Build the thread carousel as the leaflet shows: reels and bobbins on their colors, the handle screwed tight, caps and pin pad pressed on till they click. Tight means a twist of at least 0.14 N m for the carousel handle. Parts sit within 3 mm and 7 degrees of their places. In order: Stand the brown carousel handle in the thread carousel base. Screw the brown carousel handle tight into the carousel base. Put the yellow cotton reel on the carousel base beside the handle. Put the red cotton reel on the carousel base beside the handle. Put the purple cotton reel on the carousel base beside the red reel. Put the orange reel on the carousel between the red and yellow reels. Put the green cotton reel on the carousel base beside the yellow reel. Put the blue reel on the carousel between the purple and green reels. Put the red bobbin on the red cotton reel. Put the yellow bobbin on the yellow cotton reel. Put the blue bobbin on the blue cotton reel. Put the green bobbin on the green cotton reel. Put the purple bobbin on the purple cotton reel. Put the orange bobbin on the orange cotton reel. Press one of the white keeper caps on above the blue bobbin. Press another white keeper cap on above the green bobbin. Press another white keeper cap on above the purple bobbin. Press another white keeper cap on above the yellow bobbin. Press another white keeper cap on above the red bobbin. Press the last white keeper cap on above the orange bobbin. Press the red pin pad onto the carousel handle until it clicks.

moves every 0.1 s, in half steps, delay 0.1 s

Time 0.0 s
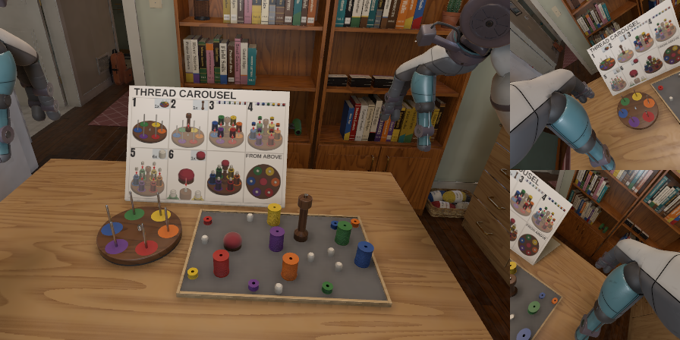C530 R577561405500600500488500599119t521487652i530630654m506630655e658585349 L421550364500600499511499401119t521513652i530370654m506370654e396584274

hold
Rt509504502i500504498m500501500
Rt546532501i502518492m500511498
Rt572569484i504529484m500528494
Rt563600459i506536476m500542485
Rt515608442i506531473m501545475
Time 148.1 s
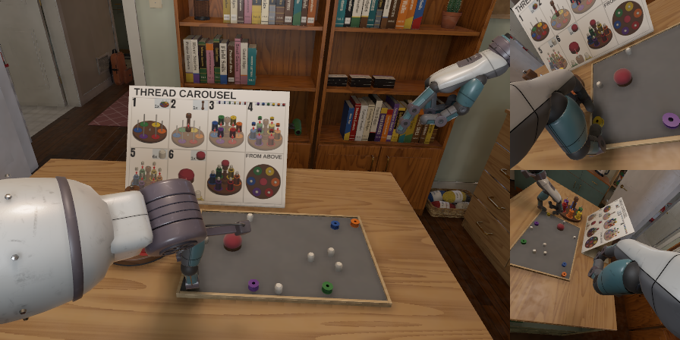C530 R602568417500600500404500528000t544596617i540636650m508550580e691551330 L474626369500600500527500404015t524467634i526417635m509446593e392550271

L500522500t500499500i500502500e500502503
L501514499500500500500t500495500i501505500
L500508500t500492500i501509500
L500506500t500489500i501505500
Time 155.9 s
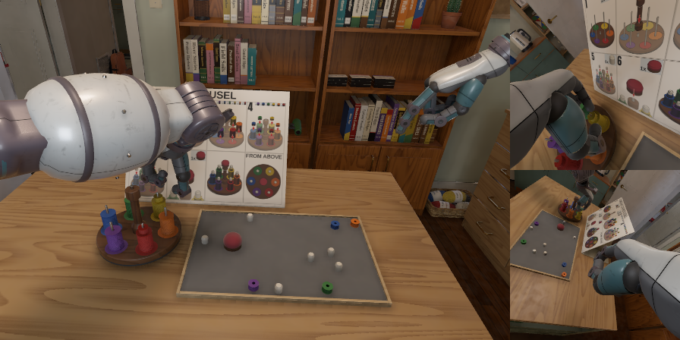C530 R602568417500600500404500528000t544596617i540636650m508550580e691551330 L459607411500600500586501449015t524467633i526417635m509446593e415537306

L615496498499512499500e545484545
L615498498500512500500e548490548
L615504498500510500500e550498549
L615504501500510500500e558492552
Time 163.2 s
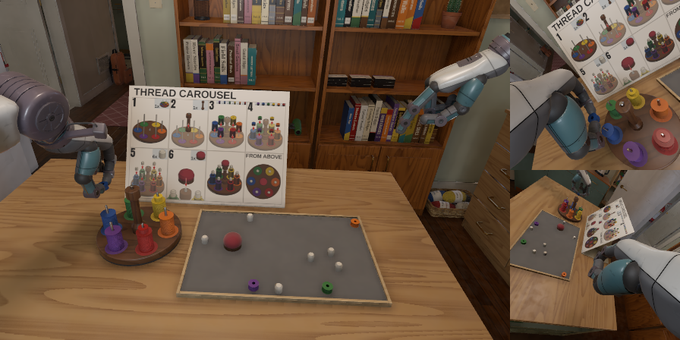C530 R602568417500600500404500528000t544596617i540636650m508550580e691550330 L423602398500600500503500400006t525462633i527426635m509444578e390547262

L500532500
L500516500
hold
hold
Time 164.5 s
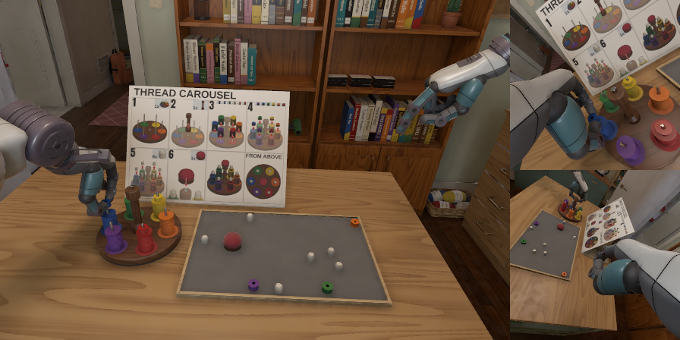C530 R602568417500600500404500528000t544596617i540636650m508550580e691550330 L423611398500600500503500400006t525462633i527426635m509444578e390549263

hold
hold
L500508500
L500514500
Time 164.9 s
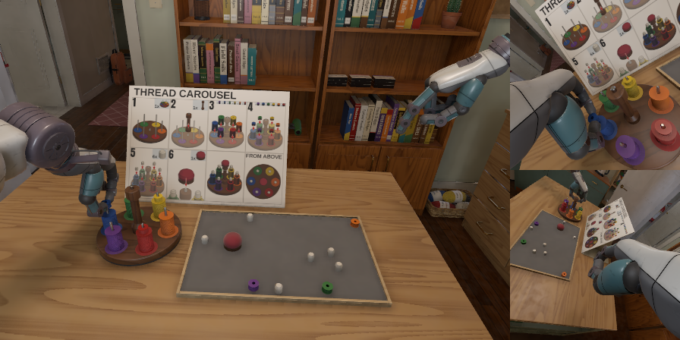C530 R602568417500600500404500528000t544596617i540636650m508550580e691550330 L423611398500600500503500400006t525462633i527426635m509444578e390549263

L500518500
L500516500
L500514500
L500510500t501496499i501504499
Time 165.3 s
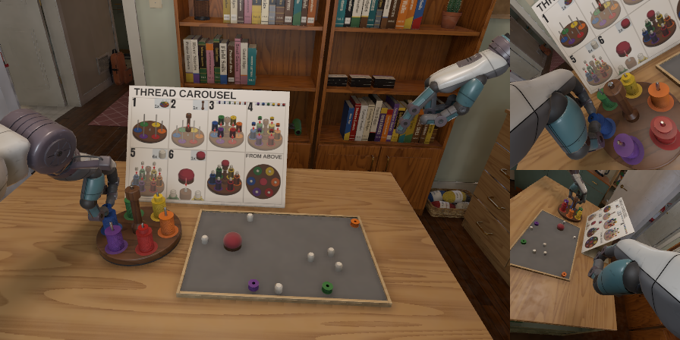C530 R602568417500600500404500528000t544596617i540636650m508550580e691550330 L423614398500600500503500400006t525462633i527426635m509444578e390550263

Lt500499500i500501500
Lt500501500i500499500
hold
Lt500501500
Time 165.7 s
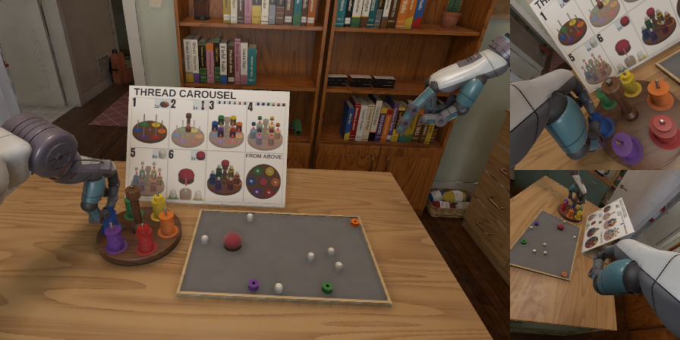C530 R602568417500600500404500528000t544596617i540636650m508550580e691550330 L423615398500600500503500400008t525463634i527425636m509444578e390550263

Li500499500
Lt500503500i499497500
Lt500506499i499492499m500501504
Lt500505500m500502508
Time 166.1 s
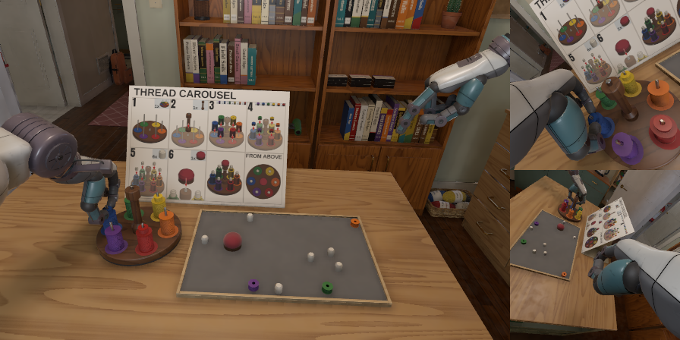C530 R602568417500600500404500528000t544596617i540636650m508550580e691550330 L423615398500600500503500400011t524465633i526423635m509444578e390550263

Lt500501500m500501510
Li500499500m500501509
Li500500501m500500506
Lt500499500m500500504
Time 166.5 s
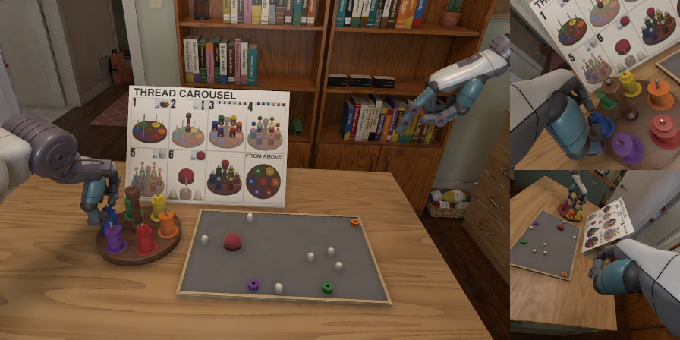C530 R602568417500600500404500528000t544596617i540636650m508550580e691550330 L423615398500600500503500400015t524467633i526417635m509446591e390550263

hold
hold
L500484500e500490500
L500464500e501484499
L500440500e503480497
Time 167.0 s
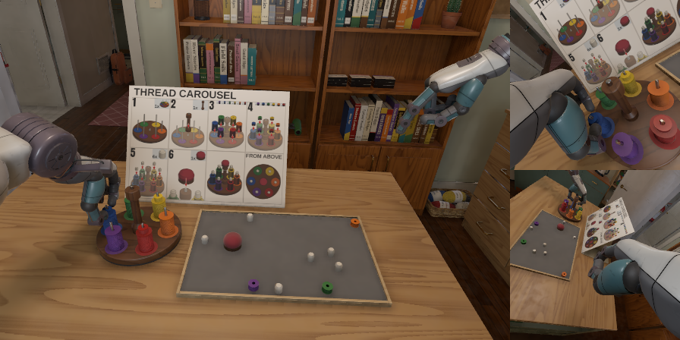C530 R602568417500600500404500528000t544596617i540636650m508550580e691550329 L423613398500600500503500400015t524467633i526417635m509446592e390549262

L501432499
L504430498
L510436498500498500500
L525448491500492500500
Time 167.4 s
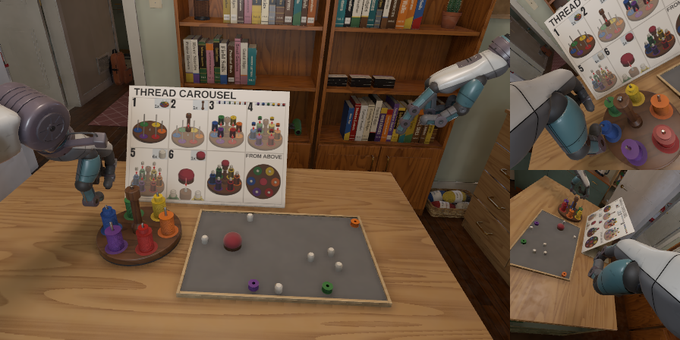C530 R602568417500600500404500528000t544596617i540636650m508550580e691550330 L423600398500600500503500400015t524467633i526417635m509446592e390546262

L545458484500486500500
L570470478499478501500e506478511
L590480474499472501500e509474520
L605492470500468500500e514476532
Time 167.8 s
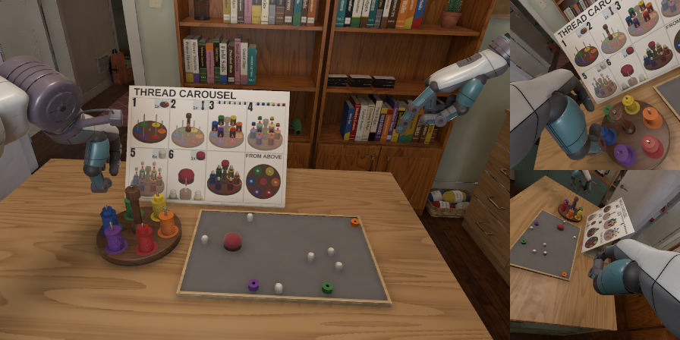C530 R602568417500600500404500528000t544596617i540636650m508550580e691550330 L432593395500600500512500401015t524467633i526417635m509446592e390544263

L609504465500466500500e517478540
L611508467500466500500e520476549
L612514465497466500500e529474566
L612518465497468500500e535474574
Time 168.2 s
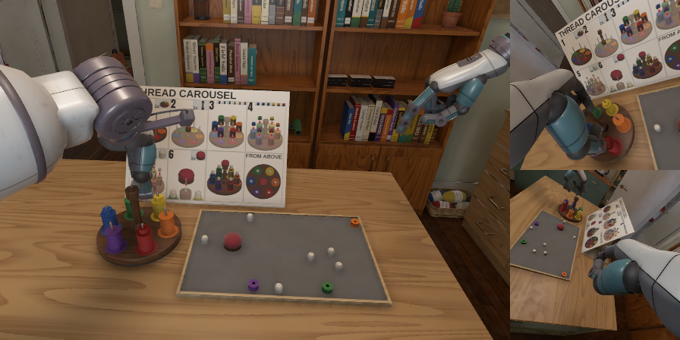C530 R602568417500600500404500528000t544596617i540636650m508550580e691550330 L456592388500600501538501408015t524467633i526417635m509446592e395538273

L611520467499468501500e541470579
L611524467499466501500e550474590
L611526467497466500500e558472596
L611528467497468500500e570474601
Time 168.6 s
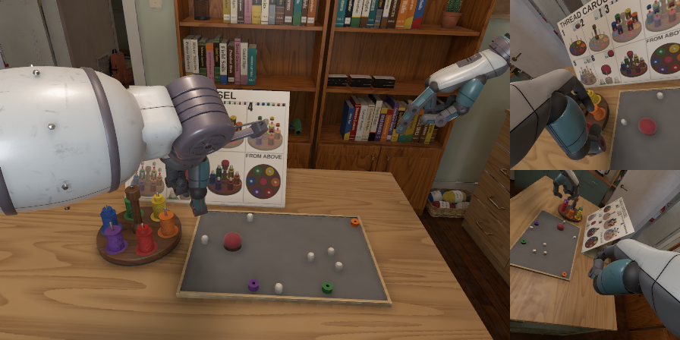C530 R602568417500600500404500528000t544596617i540636650m508550580e691550330 L476596382500600501557501418015t524467633i526417635m509446592e401534285

L609528468497468500500e577478602
L611528467497466500500e585484605
L611530467497466500500e593488603
L611532467497468500500e608476598
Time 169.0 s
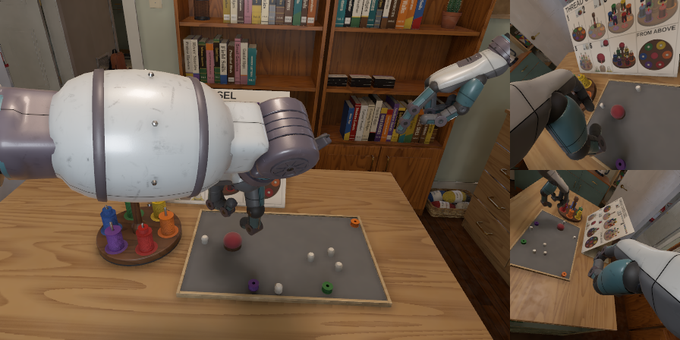C530 R602568417500600500404500528000t544596617i540636650m508550580e691550330 L501602374500600501577500436015t524467633i526417635m509446592e421529311

L611534467497468500500e615468591
L608536467497468500500e626460582
L605538467497468500500e626466574
L592538472497472500500e618476561
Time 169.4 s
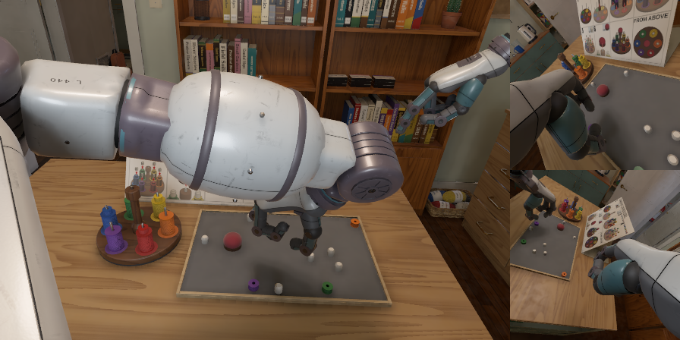C530 R602568417500600500404500528000t544596617i540636650m508550580e691550330 L520608368500600501588500452015t524467633i526417635m509446592e439524324

L580538476497476500500e609476547
L559540481499482499500e586488534
L542536487499488499500
L521532492499494499500
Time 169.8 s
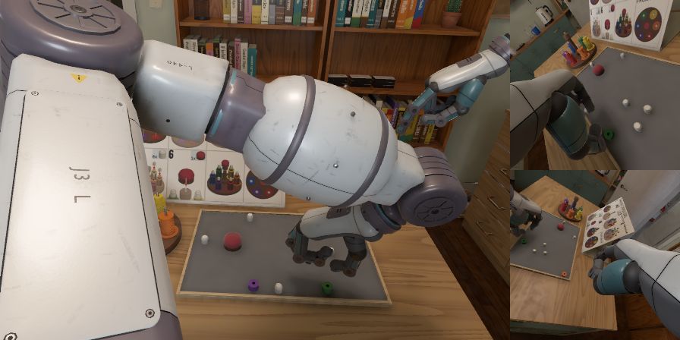C530 R602568417500600500404500528000t544596617i540636650m508550580e691550330 L538617362500600501595501470015t524467633i526417635m509446592e463520335

L507528498
L500516500
hold
hold
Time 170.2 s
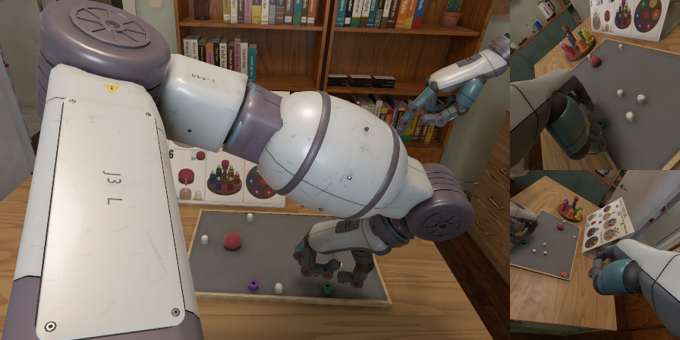C530 R602568417500600500404500528000t544596617i540636650m508550580e691550330 L540621362500600500596500472015t524467633i526417635m509446592e465522337

hold
L499510501
L499520501
L499528501
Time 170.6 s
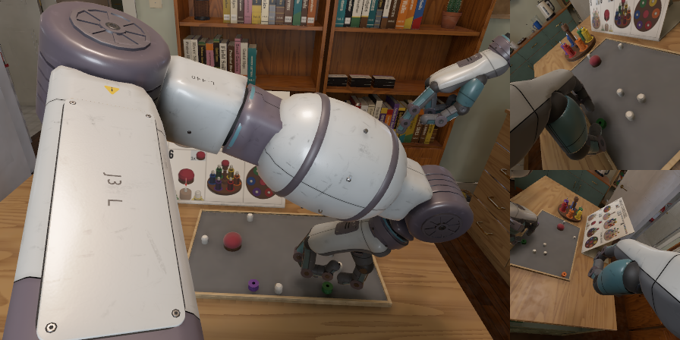C530 R602568417500600500404500528000t544596617i540636650m508550580e691550330 L540622362500600500596500471015t524467633i526417635m509446592e465523337

L501528501
L501526501
L500522500t500499500i500502500
L500514500t500495500i501505500
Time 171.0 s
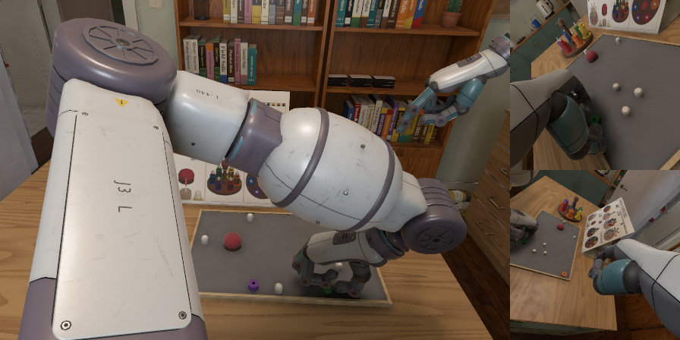C530 R602568417500600500404500528000t544596617i540636650m508550580e691550330 L540628362500600500596500471015t524467633i526417635m509446592e466526339

L500508500t500492500i501509500
Lt500490500i501505500
L500502500t500492500i500505500
Lt500504499i500501499
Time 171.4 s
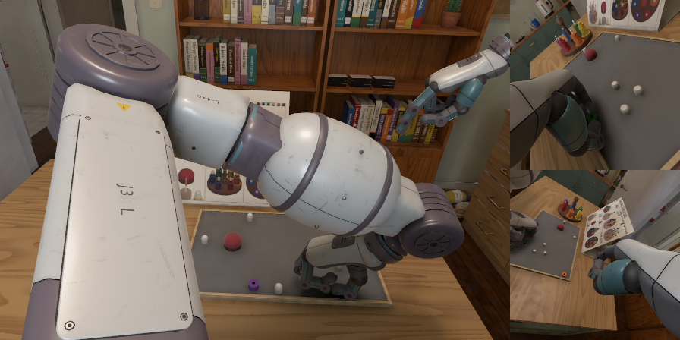C530 R602568417500600500404500528000t544596617i540636650m508550580e691550330 L539629362500600500596500471004t524459634i527423636m509446592e466528339

Lt500503498i500504498m500500498
Lt501501497i501506497m500501496
Lt501497498i501504498
Lt501494498i501505499m500500496
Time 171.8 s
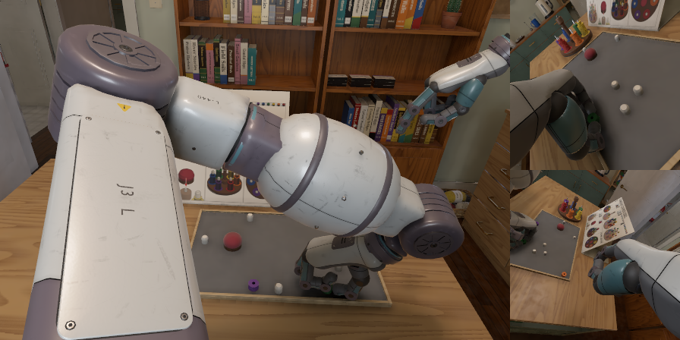C530 R602568417500600500404500528000t544596617i540636650m508550580e691550330 L539630362500600500596500471006t525463632i527426634m509447589e466528339

Lm500500496
Lt500495499m500500496
Lt500495499m500500496
Li501505498m500500496
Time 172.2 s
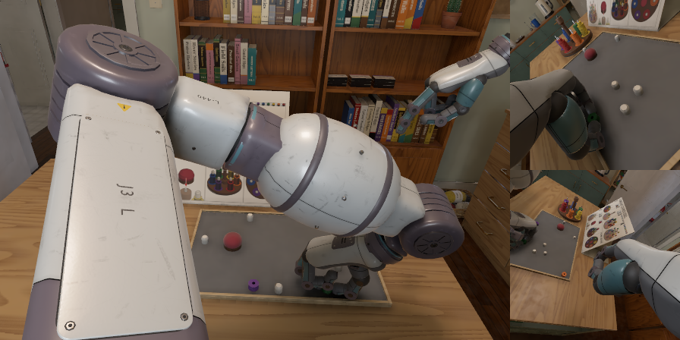C530 R602568417500600500404500528000t544596617i540636650m508550580e691550330 L539630362500600500596500471005t525462633i527426635m509447584e466528339

L500498500m500500496
L500484500e501484496
L496466502500498500500m500499498e495474490
L485448508500496500500e481466482
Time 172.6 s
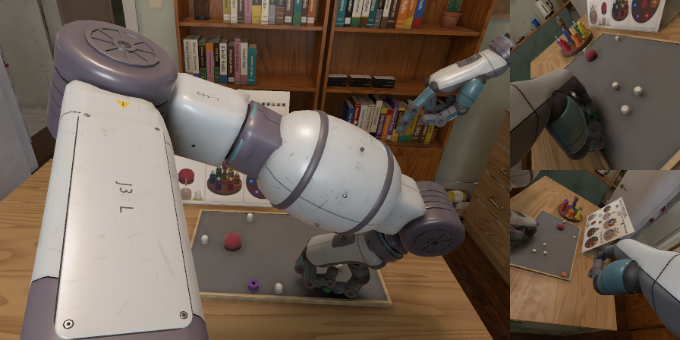C530 R602568417500600500404500528000t544596617i540636650m508550580e691550330 L539626362500600500596500472005t525462633i527426635m509446580e465525338

L466440512500492500500e464466474
L443434526500488500500m500498499e448462465
L422438534500482500500
L409444541500480500500
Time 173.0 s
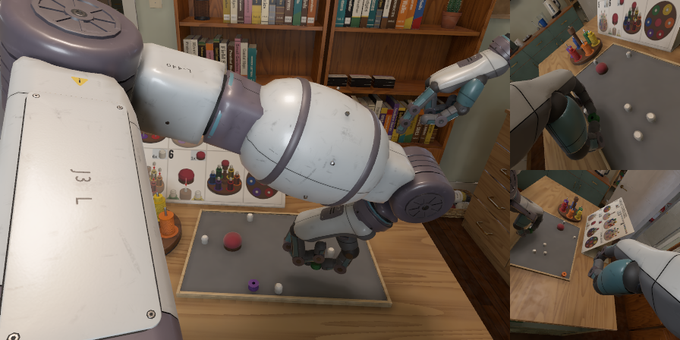C530 R602568417500600500404500528000t544596617i540636650m508550580e691550330 L529613367500600501598500480006t525462633i527426635m509444579e455518331

L404454544499478501500
L400460546499478501500e438488458
L398466547500478500500e445490459
L397468549501476501500e448494462
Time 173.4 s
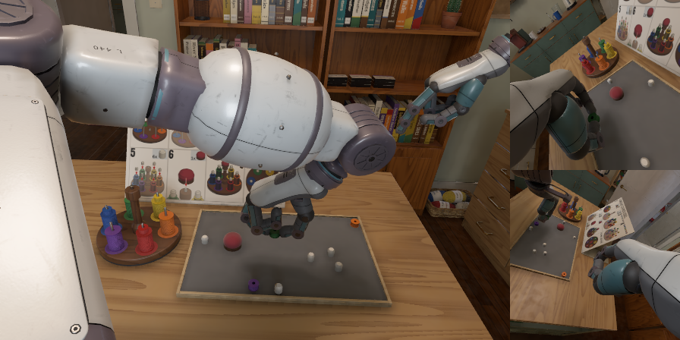C530 R602568417500600500404500528000t544596617i540636650m508550580e691550330 L508605376501600500600499495006t525462633i527426635m509444579e442516323

L395470547500476503500e456498467
L395474547500476503500e459502470
L395478547501476501500e464502471
L397478549501476501500
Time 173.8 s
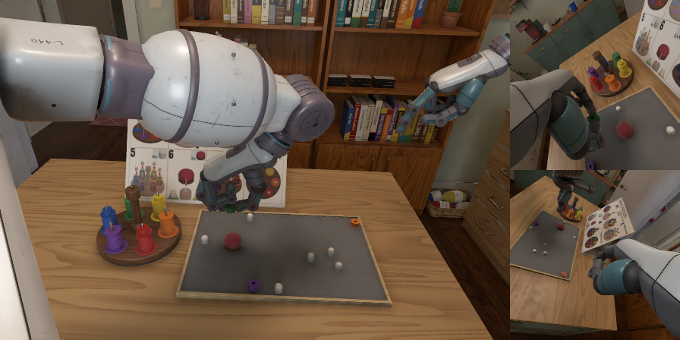C530 R602568417500600500404500528000t544596617i540636650m508550580e691550330 L490600384500600500599500510006t525462633i527426635m509444579e435516318

L395480547501476501500
L394484549500476500500e478508485
L394488549501476501500e484510491
L396490550501478501500e487512493
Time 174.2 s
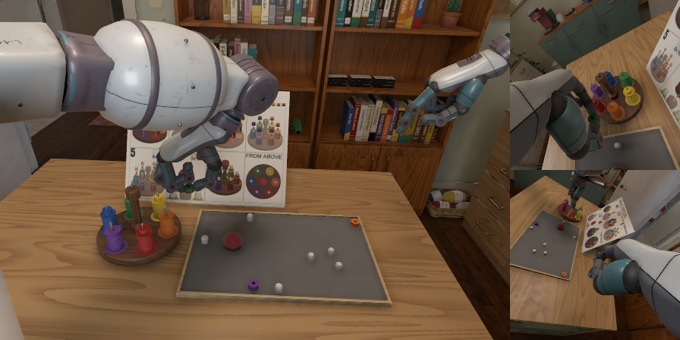C530 R602568417500600500404500528000t544596617i540636650m508550580e691550330 L465595396501600500596499530006t525462633i527426635m509444579e428518313

L394496549500478503500e494512500
L396502550501476501500e500512506
L401510547501478501500
L416524540501482501500
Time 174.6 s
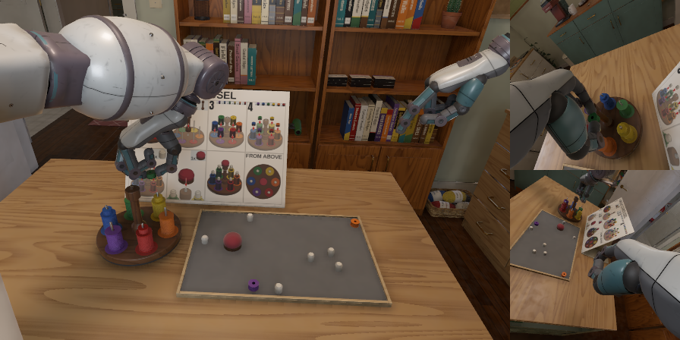C530 R602568417500600500404500528000t544596617i540636650m508550580e691550330 L443595405501600499589499545006t525462633i527426635m509444579e428522314

L433534533502484504500
L457544523502490504500
L475548515501494501500
L489542506
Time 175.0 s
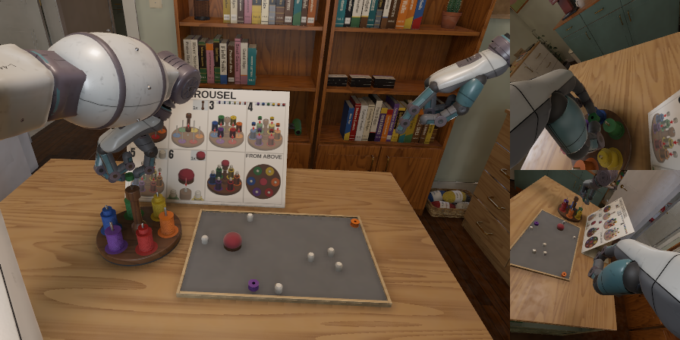C530 R602568417500600500404500528000t544596617i540636650m508550580e691550330 L433602410500600499586500552006t525462633i527426635m509444579e428526317

L496532502e500508503
L501518499
L503506500
hold
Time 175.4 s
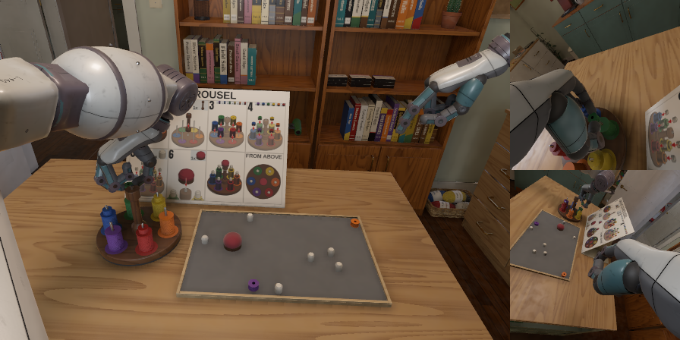C530 R602568417500600500404500528000t544596617i540636650m508550580e691550330 L432608410500600500585500552006t525462633i527426635m509444579e428529318

hold
L499504499
L499506499
L499510499
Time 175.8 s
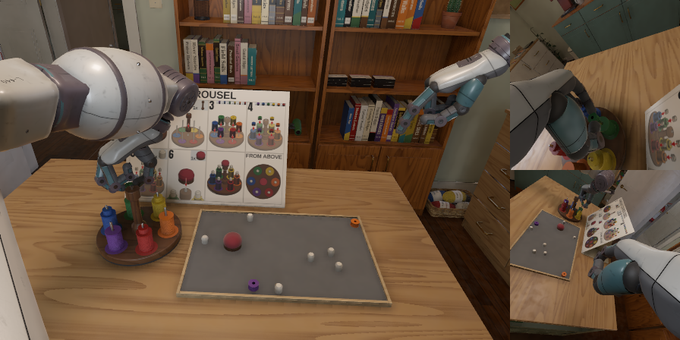C530 R602568417500600500404500528000t544596617i540636650m508550580e691550330 L432609410500600500585500552006t525462633i527426635m509444579e428530317

L500512500
L500512500
L499510501
L500506500
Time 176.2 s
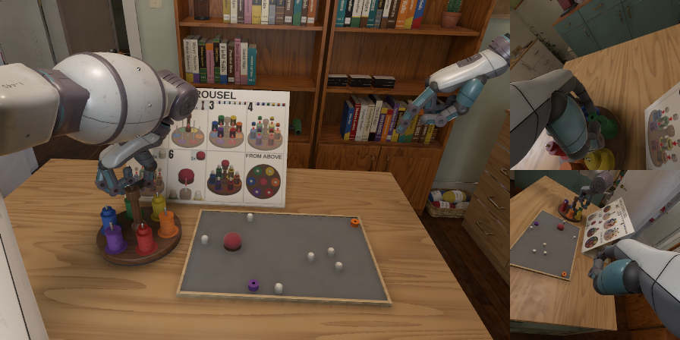C530 R602568417500600500404500528000t544596617i540636650m508550580e691550330 L432611410500600500585500552006t525462633i527426635m509444579e428531318

hold
L500500500
hold
L500502500
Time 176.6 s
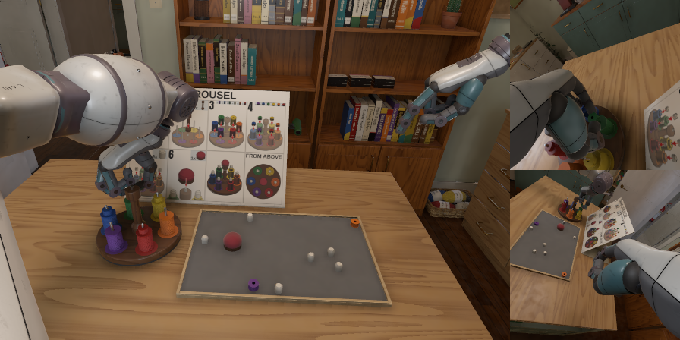C530 R602568417500600500404500528000t544596617i540636650m508550580e691550330 L432611410500600500585500552006t525462633i527426635m509444579e428531318

L500508500
L500514500
L500516500
L500516500
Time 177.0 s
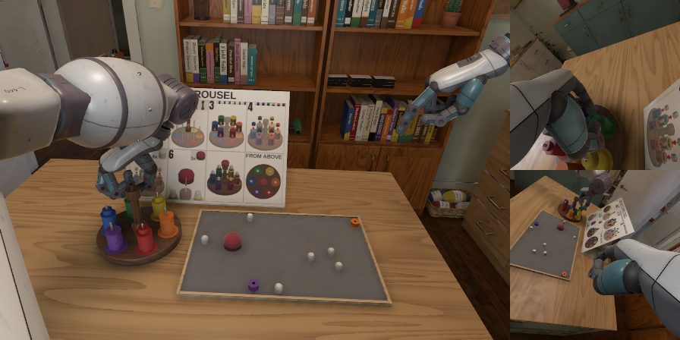C530 R602568417500600500404500528000t544596617i540636650m508550580e691550330 L432613410500600500585500552006t525462633i527426635m509444579e428532318

L500514500
L500510500t501496499i500504498
Lt500499500i500501500
Lt500501500i500499500
